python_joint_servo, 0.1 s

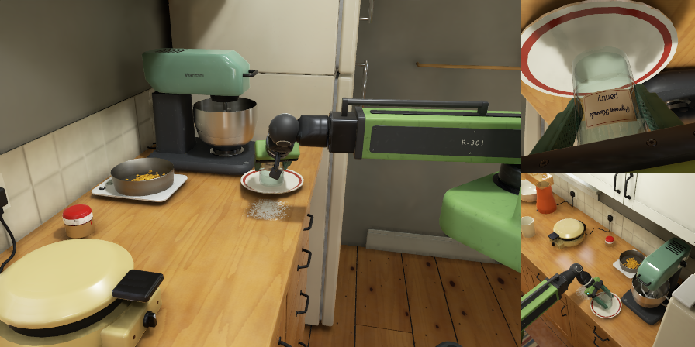R joints -51 35 -49 -79 81, 578 349 970, 69 -32 -65, 42 91 0, 69. Torso joints 635. Camera -338 957 1417, 78 -49 -39, -53 -85 -1
arm.servo_j([-0.888, 0.035, -0.854, -1.380, 1.407])
arm.gripper.move(0.069)
torso.move(0.635)

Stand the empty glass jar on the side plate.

arm.servo_j([-0.888, 0.036, -0.847, -1.380, 1.408])
arm.gripper.move(0.059)
